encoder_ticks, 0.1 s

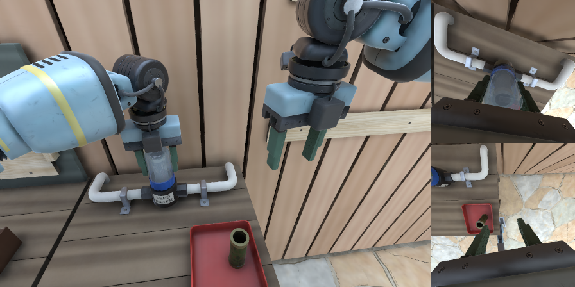R joints 157 51 -96 114 -65 99 -116, 446 -233 974, 0 0 -100, 0 -100 0, 60. L joints 135 -1 -93 55 -80 93 -131, 613 -19 869, 0 0 -100, -11 -99 0, 56. Torso joints 266. Base. Camera 239 -28 1184, 77 -26 -58, -32 -95 0
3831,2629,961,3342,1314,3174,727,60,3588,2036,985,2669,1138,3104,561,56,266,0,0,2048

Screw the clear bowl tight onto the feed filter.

3831,2630,961,3342,1314,3174,726,60,3588,2034,985,2668,1138,3105,557,47,266,0,0,2048
